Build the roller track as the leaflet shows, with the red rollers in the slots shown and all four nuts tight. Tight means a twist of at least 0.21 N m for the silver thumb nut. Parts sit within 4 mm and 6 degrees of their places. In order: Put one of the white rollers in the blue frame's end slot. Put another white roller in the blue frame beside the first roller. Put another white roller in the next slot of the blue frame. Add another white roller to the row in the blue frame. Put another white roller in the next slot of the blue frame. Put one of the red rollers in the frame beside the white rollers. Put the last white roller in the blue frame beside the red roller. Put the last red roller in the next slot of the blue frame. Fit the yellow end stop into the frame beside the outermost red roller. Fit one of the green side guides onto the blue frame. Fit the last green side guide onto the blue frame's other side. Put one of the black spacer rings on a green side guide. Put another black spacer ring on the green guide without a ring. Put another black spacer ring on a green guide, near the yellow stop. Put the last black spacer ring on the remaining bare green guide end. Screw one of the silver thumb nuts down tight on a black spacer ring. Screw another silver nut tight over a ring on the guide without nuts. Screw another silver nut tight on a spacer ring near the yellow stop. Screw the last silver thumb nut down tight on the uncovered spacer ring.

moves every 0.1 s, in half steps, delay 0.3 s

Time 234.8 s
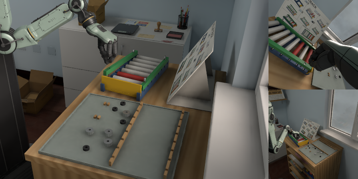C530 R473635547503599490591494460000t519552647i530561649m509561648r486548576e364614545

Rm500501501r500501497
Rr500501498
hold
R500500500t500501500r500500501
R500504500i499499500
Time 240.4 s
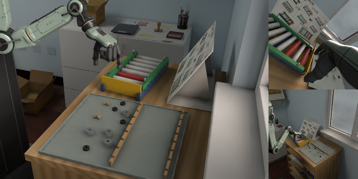C530 R475635540503599491591493460061t519501649i519609650m508552590r486548580e365614546

R521506461503502499500t501511488i502490485
R521508461t502510484i503491485
R521508461t502508485i502491491
R521508461501500498500t501507491i501491496
R521508461503500499500t501505496i500497499
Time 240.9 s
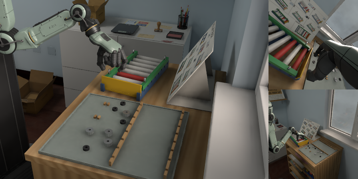C530 R481637529503600493591494459032t521520635i522589632m508552590r486548580e369614546

R520510463t500504499i500497500
R520510463501502498500t500506500i500498500
R518514462501502498500t500499502i501496499m500500499r500500499
R519518465503500499500t500500499i500499500r500501500
R519518465t500502499
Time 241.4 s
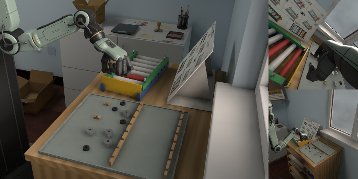C530 R486640518504600496591495459020t522528629i523582631m508552590r486548580e375613545

R517520468501500498500t500505498i500497499m500500499r500500499
R514526476t500501500i500501500m500500501r500499500
R510532483t501500500i500499500m500500501
R507536486501502498500t500501500i500502500r500500501
R505536489t500501500i500501500
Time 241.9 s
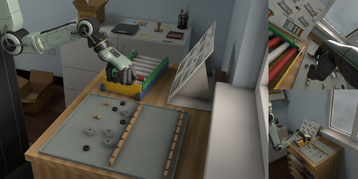C530 R491646511504600497591495459017t522531628i523580630m508552589r486548579e379613543

R504534491
R503532495
R501526498
R500520500
R500520500
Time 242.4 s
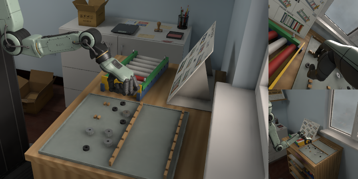C530 R492656508505600498591495458017t522531629i523582630m508552590r486548580e379613542

R500516500
R500508500
hold
hold
R498506499
